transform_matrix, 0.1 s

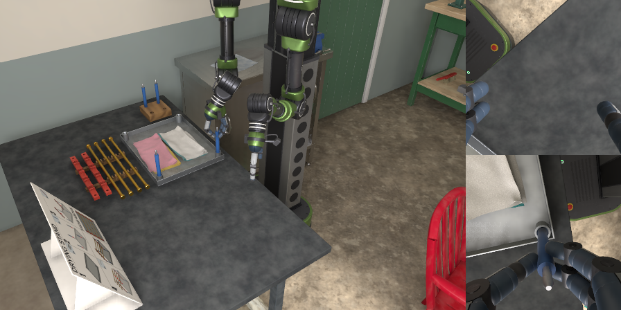R 348 88 934, -5 0 -100, -99 14 5, 4, tips 0 -12 144, 12 11 146, -12 7 146. L 369 376 961, 1 0 -100, 71 70 0, 113, tips 0 66 146, 12 -64 146, -12 -64 147. Base. Camera 1122 1303 1918, -46 -65 -61, -82 58 0
right matrix: -0.139 -0.989 -0.046 0.348 -0.990 0.140 -0.004 0.088 0.010 0.045 -0.999 0.934; gripper: 0.004; thumb: 0.000 -0.012 0.144; index: 0.012 0.011 0.146; middle: -0.012 0.007 0.146
left matrix: -0.705 0.709 0.006 0.369 0.709 0.705 -0.005 0.376 -0.007 0.001 -1.000 0.961; gripper: 0.113; thumb: 0.000 0.066 0.146; index: 0.012 -0.064 0.146; middle: -0.012 -0.064 0.147
base: 0.000 0.000 0.000

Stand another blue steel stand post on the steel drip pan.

right matrix: -0.139 -0.989 -0.046 0.347 -0.990 0.140 -0.003 0.088 0.010 0.045 -0.999 0.930; gripper: 0.000; thumb: 0.000 0.000 0.139; index: 0.012 -0.004 0.139; middle: -0.012 0.000 0.143
left matrix: -0.705 0.709 0.006 0.369 0.709 0.705 -0.004 0.376 -0.006 0.001 -1.000 0.961; thumb: 0.000 0.065 0.146
